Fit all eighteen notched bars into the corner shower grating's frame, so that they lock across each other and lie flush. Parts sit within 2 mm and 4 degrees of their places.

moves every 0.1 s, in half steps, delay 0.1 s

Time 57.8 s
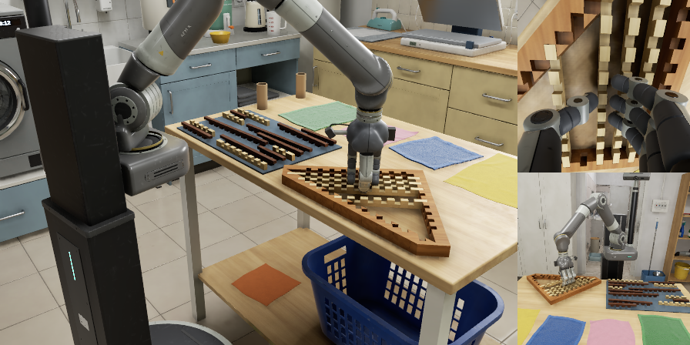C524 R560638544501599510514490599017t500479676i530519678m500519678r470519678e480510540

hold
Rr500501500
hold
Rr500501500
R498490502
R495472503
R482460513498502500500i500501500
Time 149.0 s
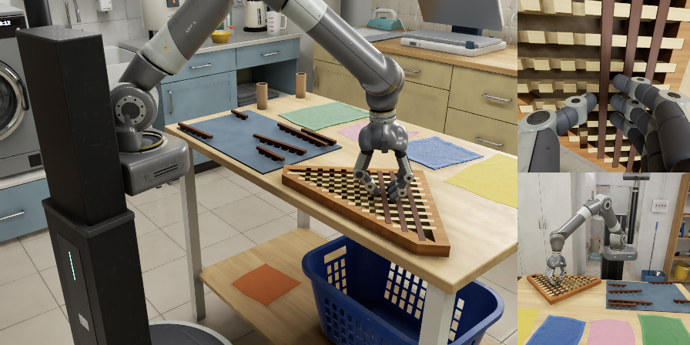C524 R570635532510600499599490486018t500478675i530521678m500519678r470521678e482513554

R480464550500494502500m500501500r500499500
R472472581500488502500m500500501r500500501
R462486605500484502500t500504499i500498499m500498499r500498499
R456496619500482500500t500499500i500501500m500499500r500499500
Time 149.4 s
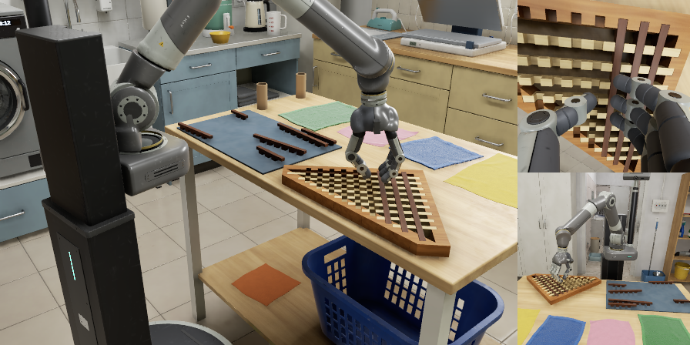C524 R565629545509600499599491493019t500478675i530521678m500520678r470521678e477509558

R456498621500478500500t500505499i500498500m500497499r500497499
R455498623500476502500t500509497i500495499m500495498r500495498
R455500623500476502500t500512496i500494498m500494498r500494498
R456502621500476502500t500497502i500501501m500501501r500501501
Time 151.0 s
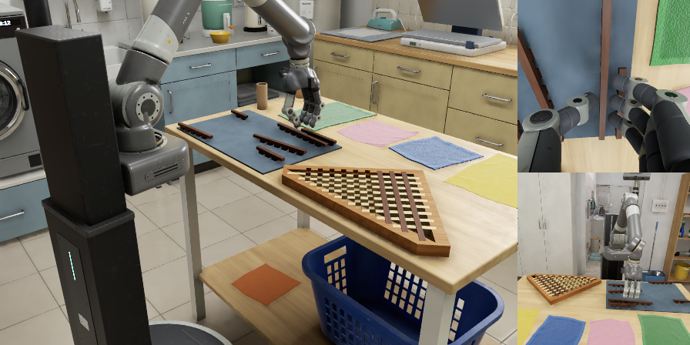C524 R526633650506600503582493557015t500480676i530518678m500518678r470518678e459510593

R499514508
hold
R500500498
hold
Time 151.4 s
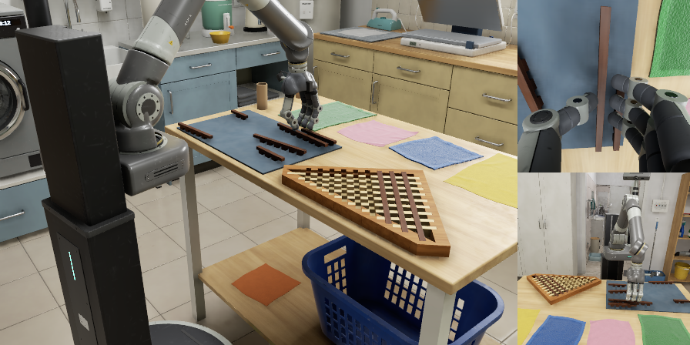C524 R526635651506600504582493557015t500480676i530518678m500518678r470518678e460511594

R498504498
R493512495
R493516495
R496516497
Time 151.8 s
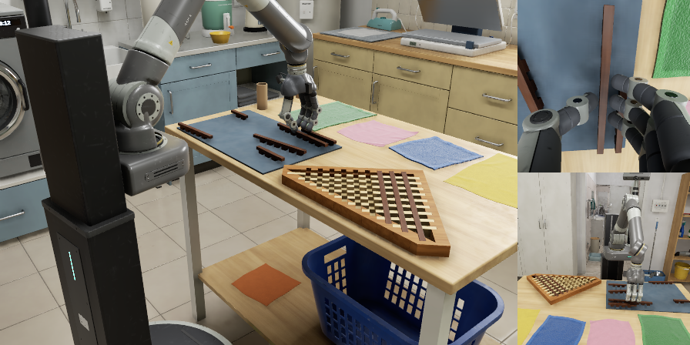C524 R525637650506600504582493557015t500480676i530518678m500518678r470518678e460511594

R502514500
R504512503
R504510503
R504510503
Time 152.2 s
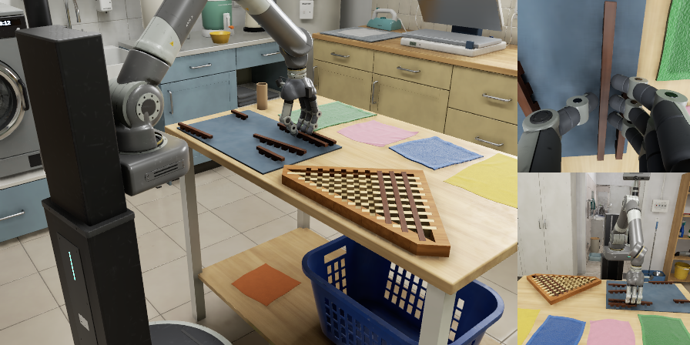C524 R526640650506600504582493557015t500480676i530518678m500518678r470518678e461513595

R502508500t500505500i500494500m500495500r500494500
hold
Rt500505500i500494500m500494500r500494500
R500500500t500502499i500498499m500498499r500498499
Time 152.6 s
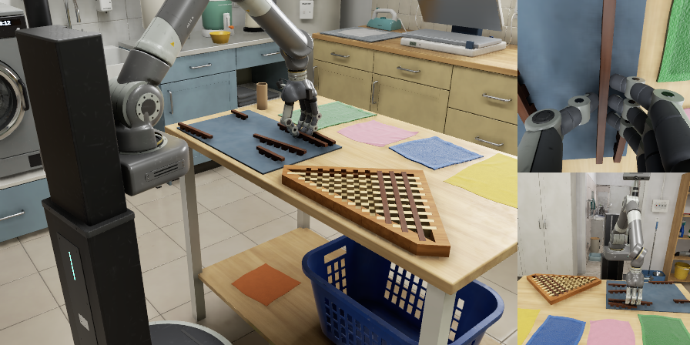C524 R526641651506600504582493557010t500482677i530515679m500515679r470514679e462513596

Rt500508497i500496498m500496498r500496498
Rt500513494i500493497m500494497r500494497
Rt500516493i500492497m500493497r500492497
Rm500493497
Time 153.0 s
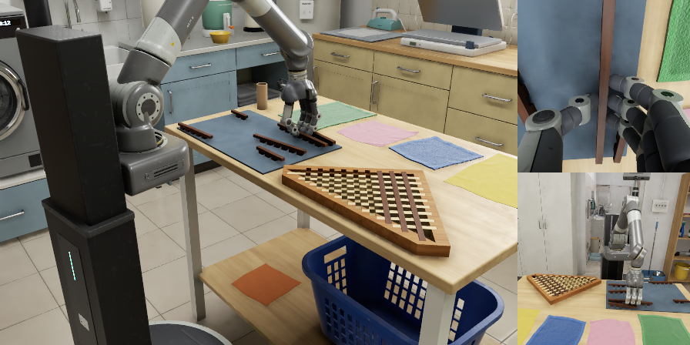C524 R526641651506600504582493557008t500483676i530514678m500514678r470514678e462514596

Ri500492497m500492497
hold
hold
R500482500
R500464498
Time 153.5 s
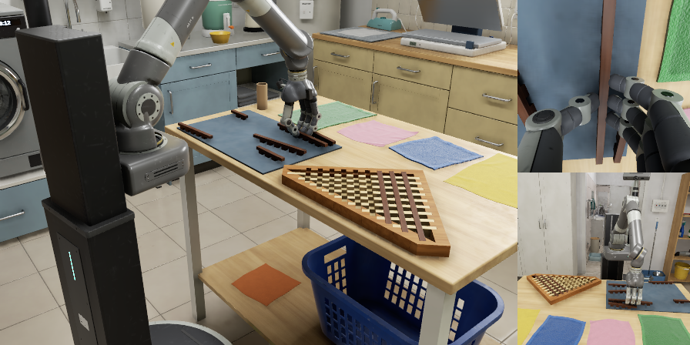C524 R526640651506600504582493557008t500483676i530514678m500514678r470514678e461513595

R504454488500502500500
R510454475500504500500
R519464442500508500500
R530476411500512500500
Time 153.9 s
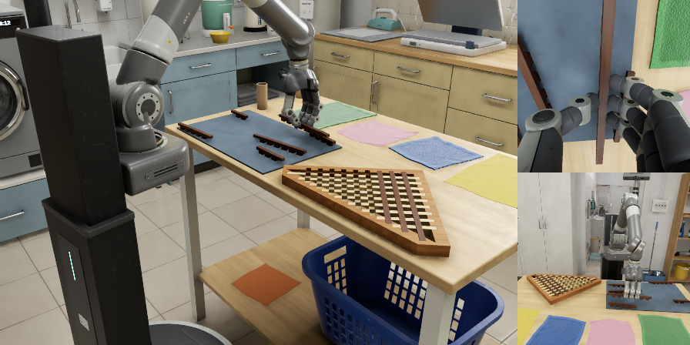C524 R528631644506600504584493554008t500483676i530514678m500514678r470514678e459508590

R536488392500518500500
R542496383500522500500
R541500379500524500500
R541500377500526500500
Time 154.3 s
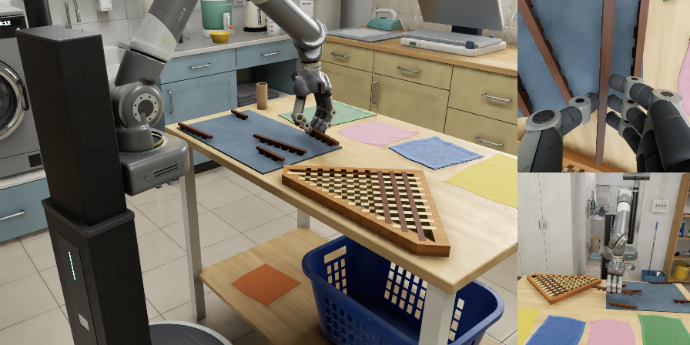C524 R536629622507600504590492542008t500483676i530514678m500514678r470514678e459504582

R541500379500526500500
R542500381498526500500
R540500381498528500500
R541500379498528500500
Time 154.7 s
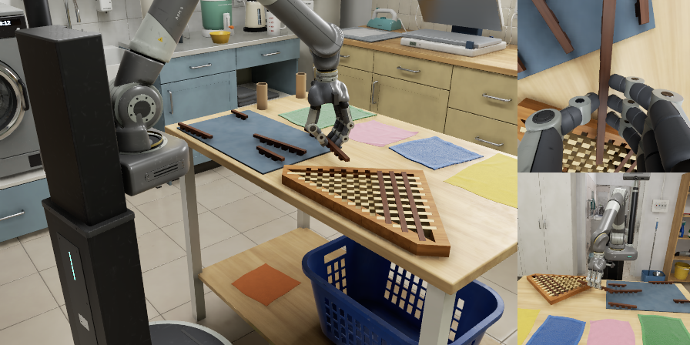C524 R546629591508600502598492520008t500483676i530514678m500514678r470514678e463502571

R541500377498528500500
R541500379500526500500
R542498381500524498500
R540500381498522498500
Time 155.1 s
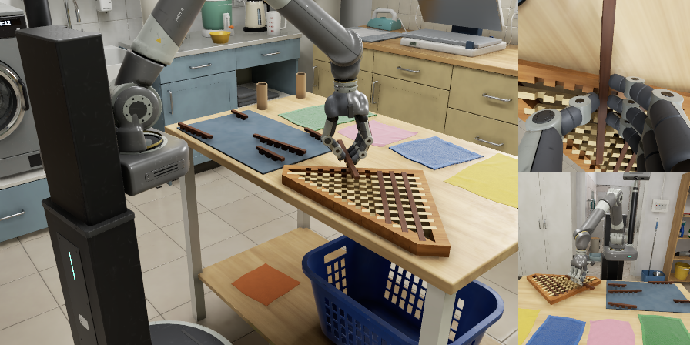C524 R555629564508600500600492500008t500483676i530514678m500514678r470514678e468504564

R537506388498520500500
R535510402500516500500
R525520429500510498500
R512524457498506498500
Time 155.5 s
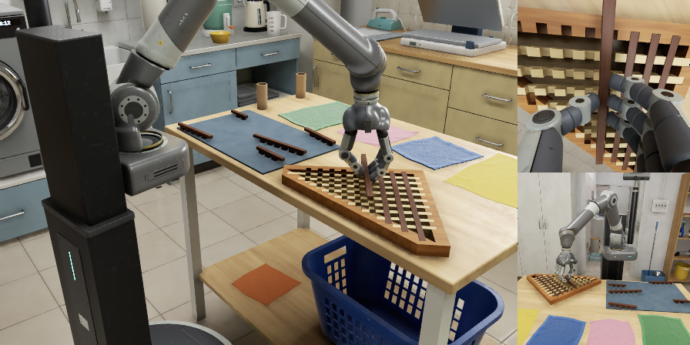C524 R563632542508600499599492488008t500483676i530514678m500514678r470514678e476508558

R505516482
hold
hold
hold
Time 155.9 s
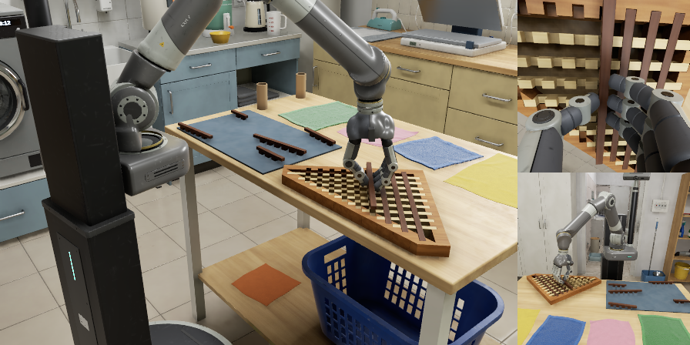C524 R563634540508600499599491487008t500483676i530514678m500514678r470514678e478509557

R498504500
R498510498502498500500
R498512498
R500512500
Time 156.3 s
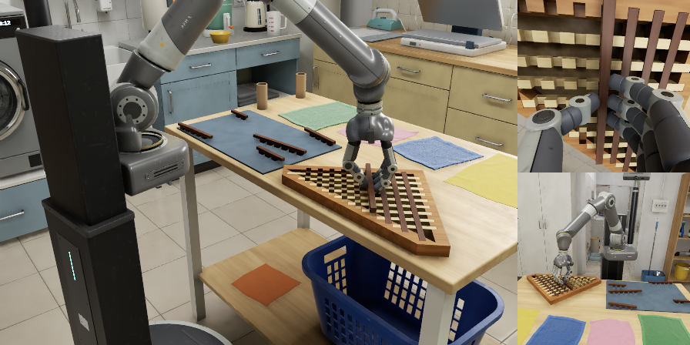C524 R563636540508600499599492488008t500483676i530514678m500514678r470514678e478510557

R500510502
R500508500
R500506500
R500506500
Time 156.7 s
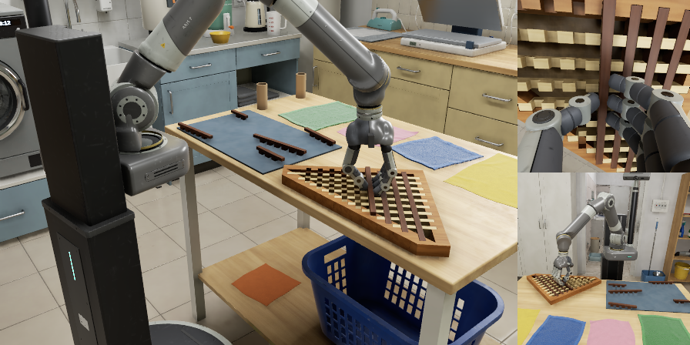C524 R563638540508600499599492488008t500483676i530514678m500514678r470514678e479510557

hold
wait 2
Rt500507498i500496499m500496499r500496499
Rt500499500i500499500m500499500r500499500
Rt500498500i500502500m500501500r500501500
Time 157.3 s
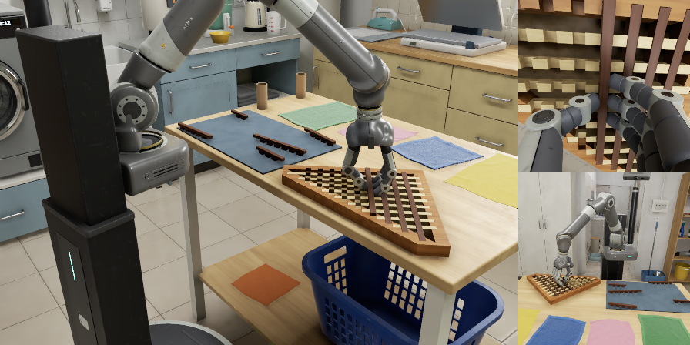C524 R563638540508600499599492488008t500483676i530514679m500514678r470514678e479511557

Rt500497500i500503500m500503500r500503500
Rt500497500i500504500m500504500r500504500
Rt500496500i500504500m500504500r500505500
Rt500495500i500504500m500504500
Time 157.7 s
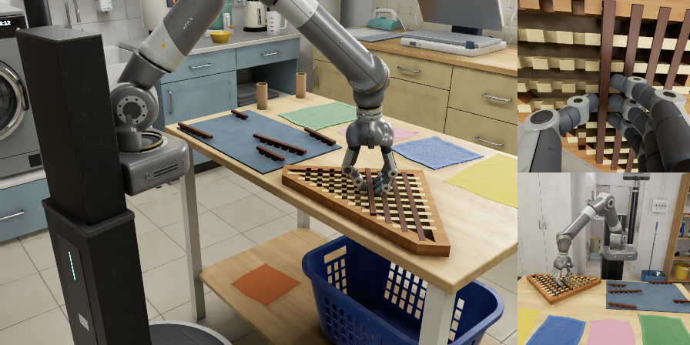C524 R563638540508600499599492488014t500480676i530517678m500517678r470517678e479511557

Rt500495500i500504500r500504500
Ri500504500m500504500r500504500
Rt500497500r500504500
hold
R502500500i500504501r500504501
R500490502m500503501
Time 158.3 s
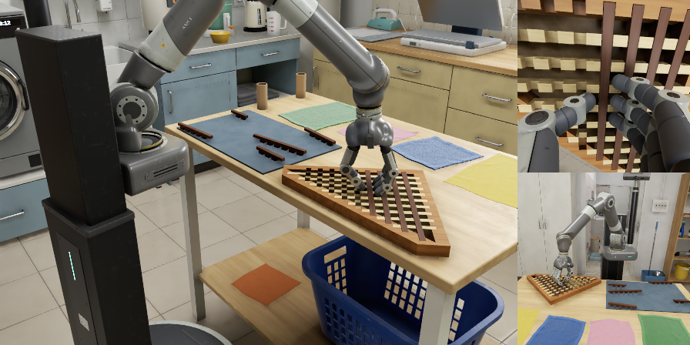C524 R563638540508600499599492488020t500476675i530520678m500519677r470519677e479510557

R499472504500502500500t500499501
R489462521500510500500t500501500i500501500m500501500
R471462544500522500500t500502501i500499500m500499500r500499500
R455474572500538502500t500500501m500499500r500499500
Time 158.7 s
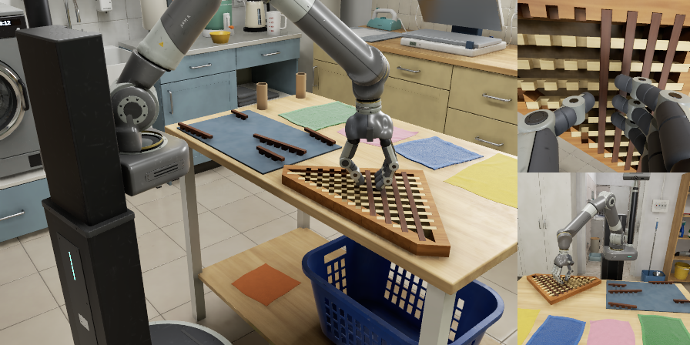C524 R561632543509600499598491482023t500475676i530523678m500522678r470522678e473506560

R444488593500556502500t500503499i500497499m500497499r500497499
R438496600500566502500t500503500i500496500m500497500r500496500
R439498598500570502500t500505498i500497499m500498499r500497499
R441500594500572502500t500500501i500499500m500500501r500499500
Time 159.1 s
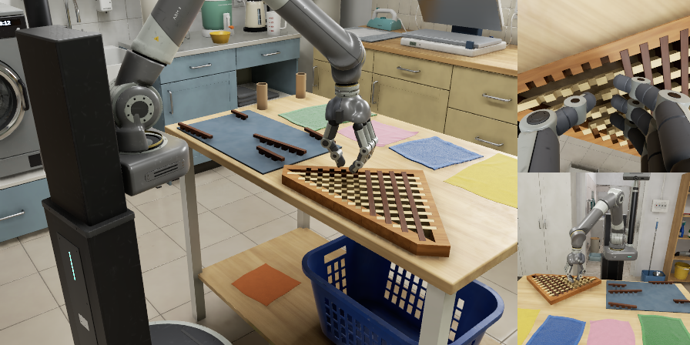C524 R548629563507600496581492442018t500478676i530520678m500519678r470519678e462502572

R444500593500574502500t500502500i500499500m500499500r500499500
R444500591500574502500t500500501
R444500593500578500500t500504499i500498500r500498500
R444502593500580500500t500501500i500499500r500499500
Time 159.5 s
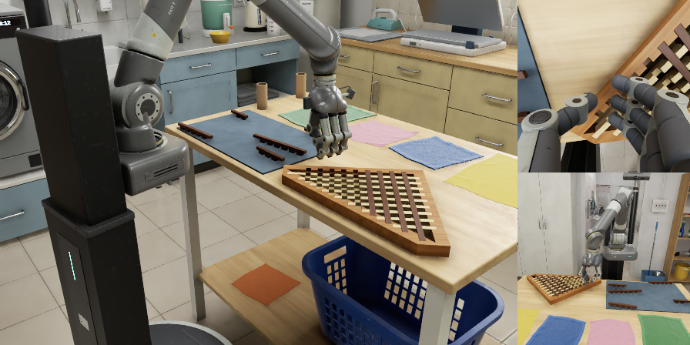C524 R536629584503600493536492407016t500479676i530519678m500519678r470518678e452502584

R441502598502580502500
R438500602502582502500t500499500r500501500
R436500606500580500500
R434502605500576500500
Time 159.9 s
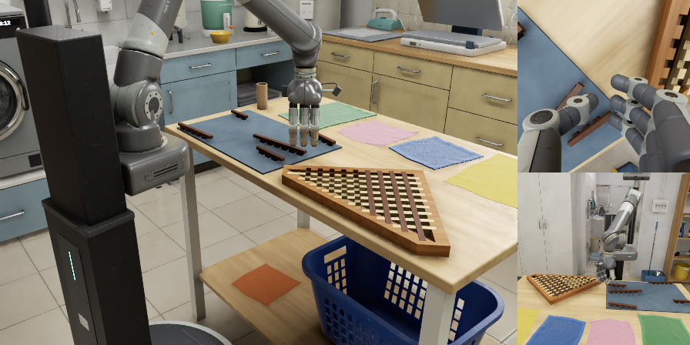C524 R522629606498600493474493404015t500480676i530518678m500518678r470518678e442504596

R437508598500566500500
R446514587502552500500
R462524561502534500500
R479532535502518502500
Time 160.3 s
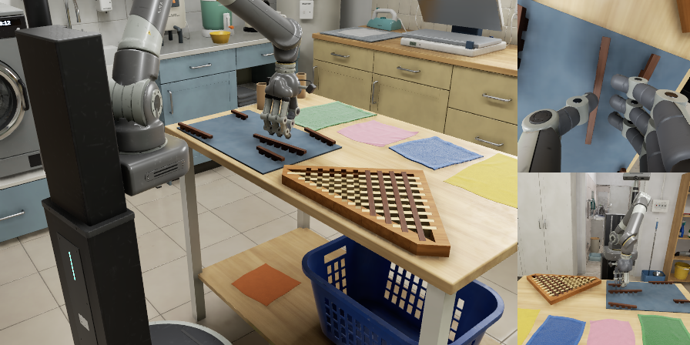C524 R509631627496600495434493425015t500480676i530518678m500518678r470518678e433509605

R492522515502508502500
hold
hold
hold
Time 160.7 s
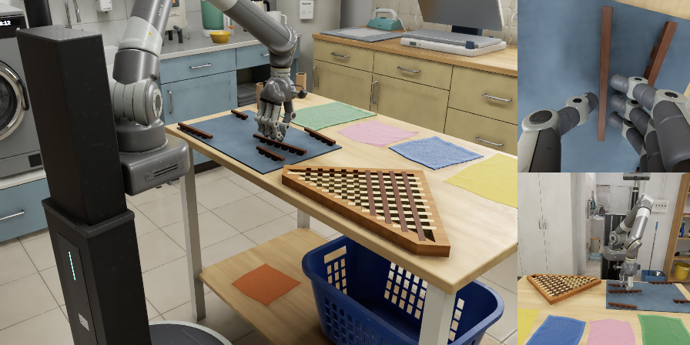C524 R507635630495600495430493429015t500480676i530518678m500518678r470518678e433511608

R500502500
R500506500
R498514498
R498522500
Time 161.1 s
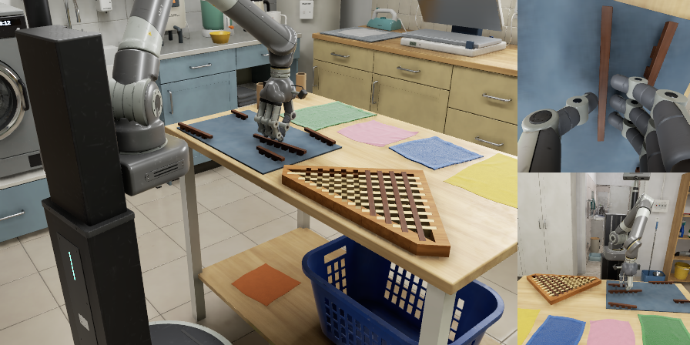C524 R507636630495600495430493429015t500480676i530518678m500518678r470518678e433511608

R498522500
R498518500
R500512500
R502508500t500504500i500495500m500495500r500496500
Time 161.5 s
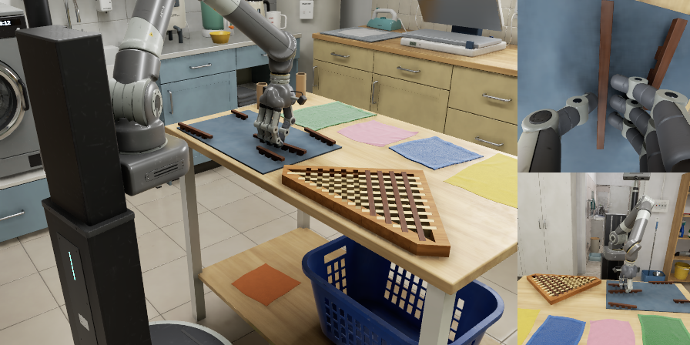C524 R506641630495600495430493429015t500480676i530518678m500518678r470518678e434513610

hold
Rt500504500r500496500
Rt500499500i500500499m500501500r500499500
Rt500505498i500498499m500498499r500498499
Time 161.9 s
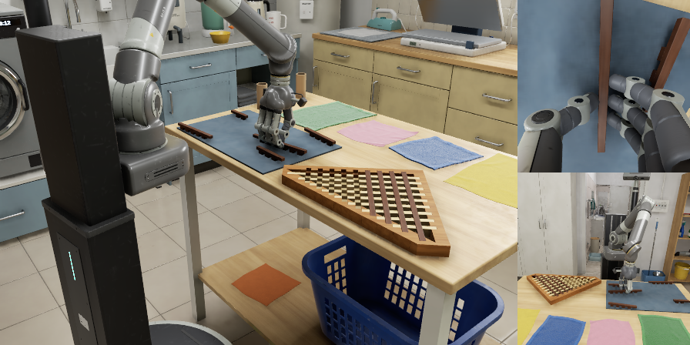C524 R507641630495600495430493429010t500482676i530515678m500515678r470516678e435513610

Rt500510496i500495498m500495498r500496498
Rt500515494i500493498m500492497r500493497
Ri500493497
Ri500492498
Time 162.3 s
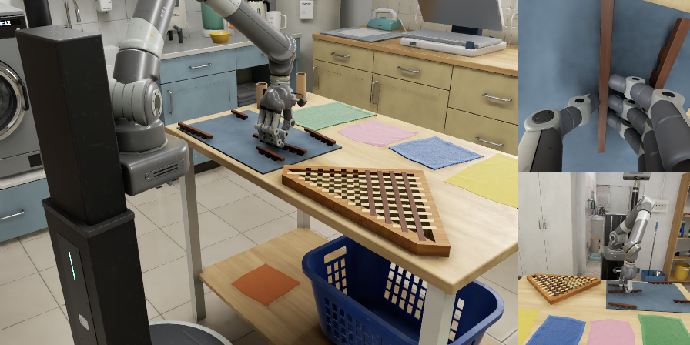C524 R507641630495600495430493429008t500483675i530514678m500515678r470515678e435513610

hold
hold
R500482500
R500462498500498500500
R506452487500494500500
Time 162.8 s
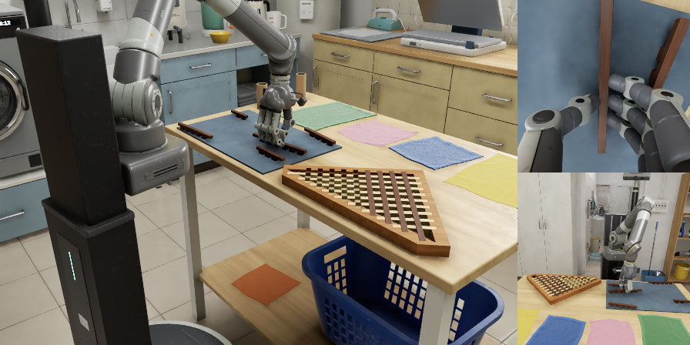C524 R507640630495600495430493429008t500483675i530514678m500515678r470515678e434512609

R514454472500486500500
R533466442500468500500
R547480414498450500500
R558490395498434502500
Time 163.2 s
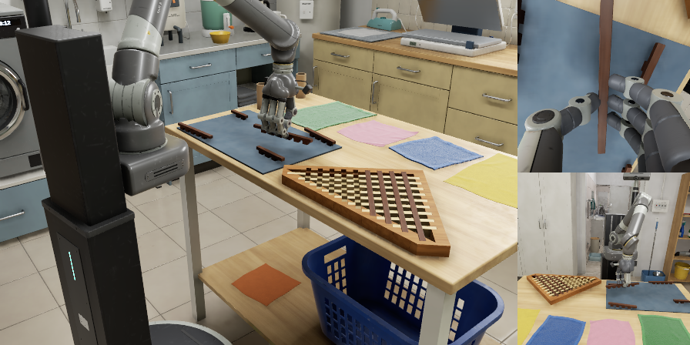C524 R512630620496600494444493417008t500483675i530514678m500515678r470515678e437505599

R559498390498422502500
R559500392500416500500
R556498397500416500500
R553498403498418498500
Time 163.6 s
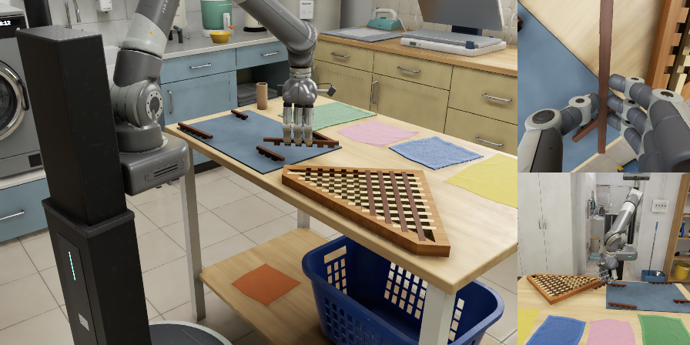C524 R525629596500600493502493400008t500483675i530514678m500515678r470515678e448502587

R550500406498420498500
R548500408498422500500
R550498408500424500500
R550500406500426498500
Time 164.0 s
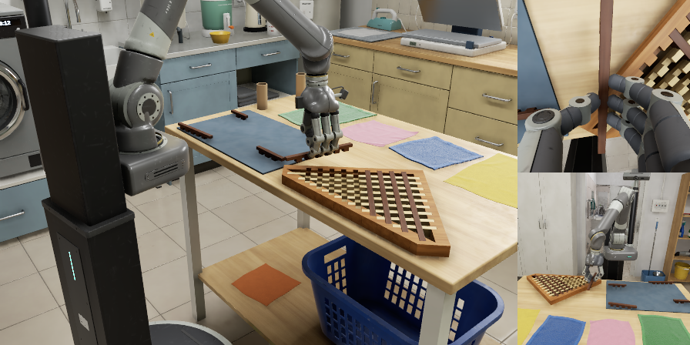C524 R537629575504600493559492420008t500483675i530514678m500515678r470515678e456500576

R551500404500428498500
R551500404500430500500
R551504404500436500500
R550510410500446498500
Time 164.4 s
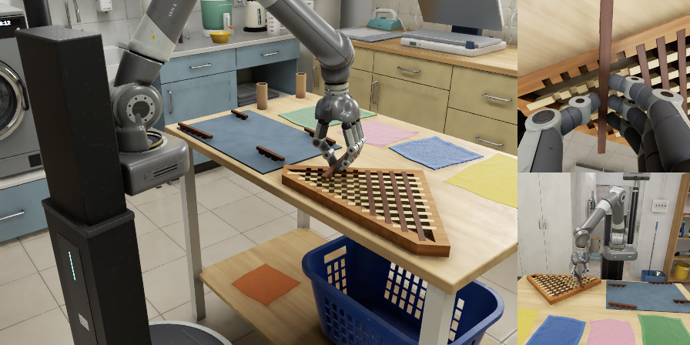C524 R547629557507600497590492457008t500483675i530514678m500515678r470515678e463501567

R536518433500462498500
R522524459498478498500
R509516483
R503504496
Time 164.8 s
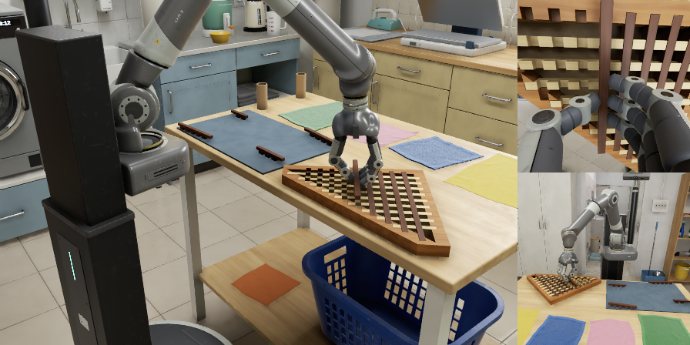C524 R555634541508600499599492487008t500483675i530514678m500515678r470515678e472505558

hold
hold
R498506500500502500500
R498512500502504500500
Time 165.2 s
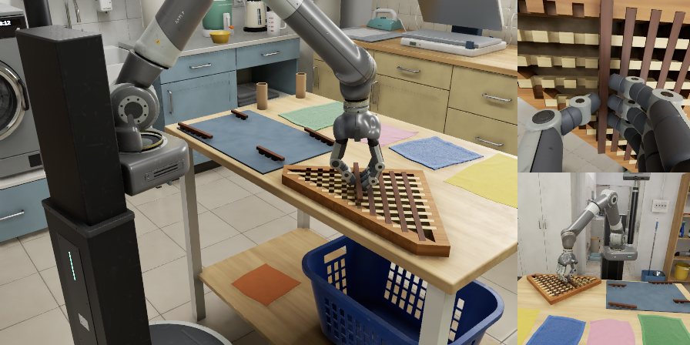C524 R555634541509600499599491487008t500483675i530514678m500515678r470515678e473506558

R498514500
R500514500
R500510502
R500506500
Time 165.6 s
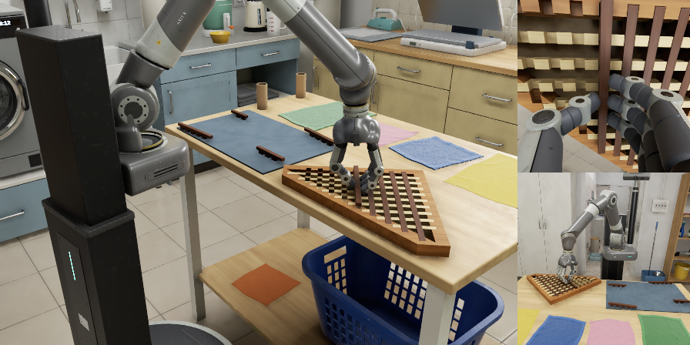C524 R555637541508600499599492485008t500483675i530514678m500515678r470515678e474507558

R498506500i500492496
R498506500
R500504500
hold
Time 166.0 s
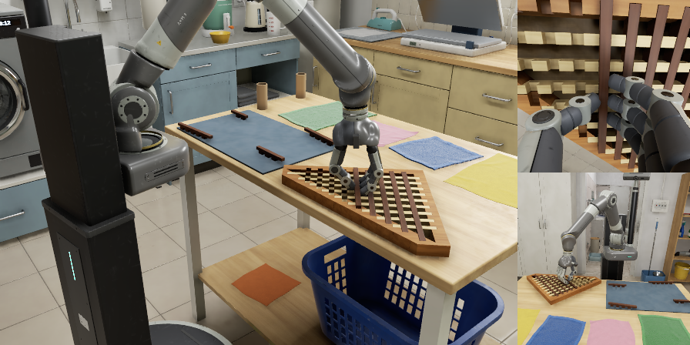C524 R555638541508600499599492485008t500483675i530514678m500515678r470515678e474507558

hold
Rt500511496i500493498m500494498r500494498
Rt500504498i500497499m500498499r500498499
Rt500499500i500501500m500501500r500501500
Rt500498500i500502500m500502500r500502500
Rt500497500i500503500m500503500r500503500
Rt500496500i500504500m500503500r500503500
Rm500503500
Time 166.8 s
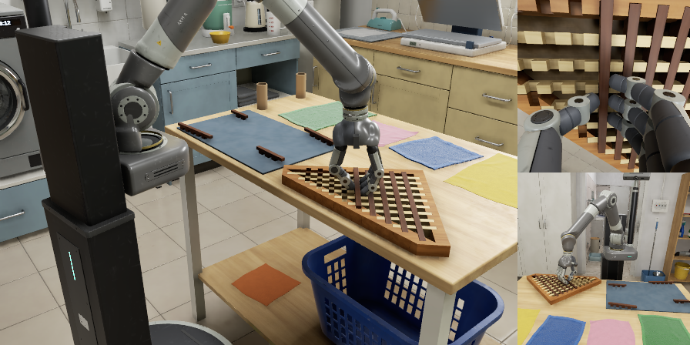C524 R555638541508600499599492485012t500482675i530516677m500517678r470517678e475507558

Ri500503500m500503500r500503500
Rt500496500i500503500
Rt500496501m500503501
R500500500i500503501m500503501r500503501
R500484502r500503501
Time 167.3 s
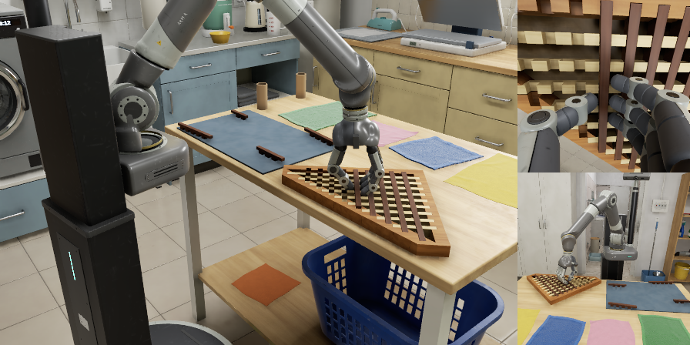C524 R555638541508600499599492485016t500479675i530518677m500518677r470519677e474507558

R495466505m500503501r500503501
R476458525500496500500t500500501m500501500r500500501
R455464546500494500500t500501500i500498500m500498500r500498500
R435478569500490500500t500502500i500499500r500499500
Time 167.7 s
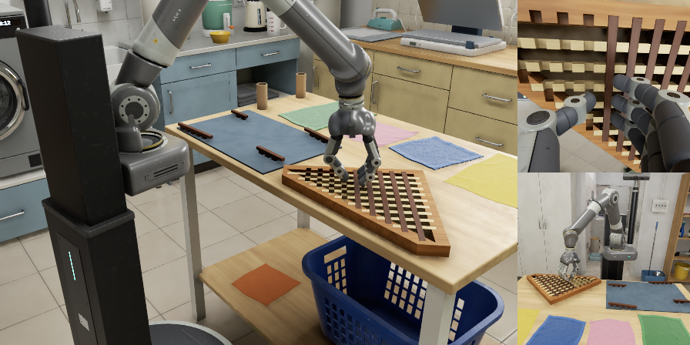C524 R550630546509600500599491487020t500477676i530520678m500520678r470521678e466502559

R418490585500486502500r500498500
R409496592500484502500t500503499i500499500r500498500
R409500594500482502500t500501500
R409500594500480502500t500502500m500499500
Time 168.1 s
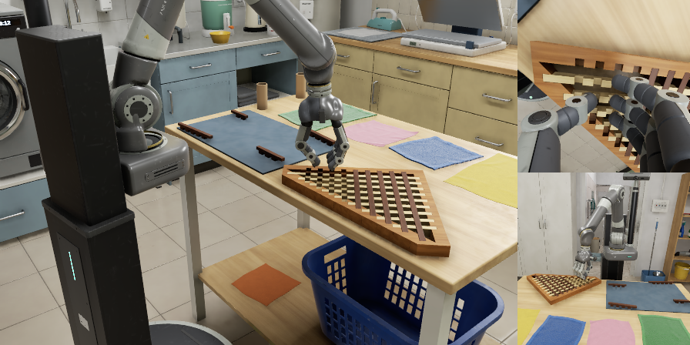C524 R531629566509600501600491500016t500479675i530519678m500518678r470519678e451495561

R409500595500480502500t500500501
R409500594500478502500
R409500594500478502500
R409500594500478502500
